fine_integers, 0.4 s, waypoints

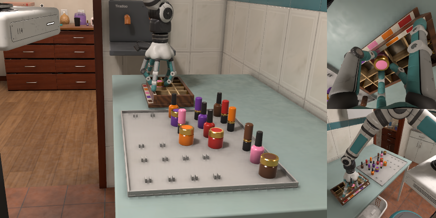R 452 422 60, 0 2 -100, 97 23 0, 43, tips 0 -30 146, 101 -33 139, 18 24 146, -17 23 146, -98 -32 141. Base. Camera 569 -847 394, -7 94 -33, 100 9 3
45249,42210,6018,-19384,-24520,-218,4347,0,-3047,14592,10113,-3308,13909,1805,2392,14627,-1702,2319,14570,-9817,-3199,14081,0,0,0

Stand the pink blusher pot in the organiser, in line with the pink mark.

45260,42131,6855,-19386,-24521,-214,5300,0,-3555,14651,10803,-3576,13288,1936,2694,14632,-1975,2809,14666,-11216,-3590,12969,1,-6,0
